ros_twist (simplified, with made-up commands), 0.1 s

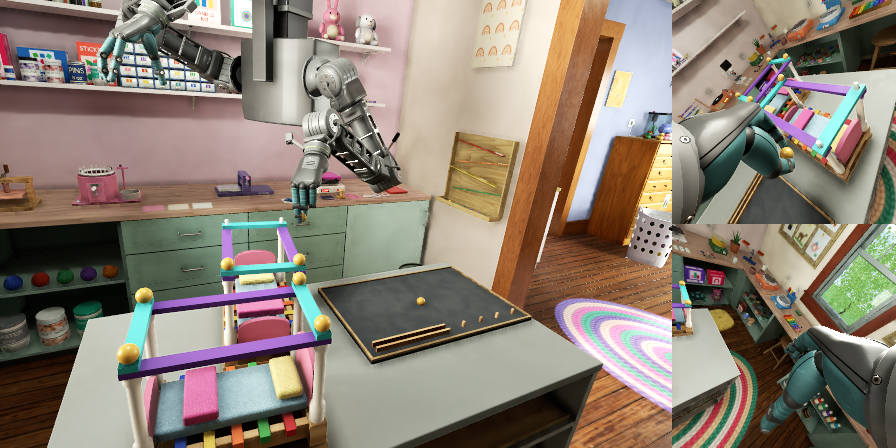R 544 49 517, 0 0 -100, 100 0 0, 96, tips 15 -12 123, 21 106 124, 4 106 125, -13 107 122. L 393 414 244, 0 0 -100, -91 -40 0, 8, tips 15 -31 124, 16 -64 125, 7 -45 64, -10 -42 58. Base. Camera 1006 909 507, -79 -51 -34, -56 82 6

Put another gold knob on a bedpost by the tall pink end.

right_twist: {linear: {x: 0.000, y: 0.000, z: 0.000}, angular: {x: 0.00, y: 0.00, z: 0.00}}
right_gripper: {position: 0.096}
right_thumb: {thumb_x: 0.000, thumb_y: 0.000, thumb_z: 0.000}
right_index: {index_x: 0.000, index_y: 0.000, index_z: 0.000}
right_middle: {middle_x: 0.000, middle_y: 0.000, middle_z: 0.000}
right_ring: {ring_x: 0.000, ring_y: 0.000, ring_z: 0.000}
left_twist: {linear: {x: 0.141, y: -0.159, z: 0.085}, angular: {x: 0.01, y: 0.00, z: -0.06}}
left_gripper: {position: 0.000}
left_thumb: {thumb_x: 0.000, thumb_y: 0.000, thumb_z: 0.000}
left_index: {index_x: 0.000, index_y: 0.000, index_z: 0.000}
left_middle: {middle_x: 0.000, middle_y: 0.000, middle_z: 0.000}
left_ring: {ring_x: 0.000, ring_y: 0.000, ring_z: 0.000}
cmd_vel: {linear: {x: 0.000, y: 0.000}, angular: {z: 0.00}}
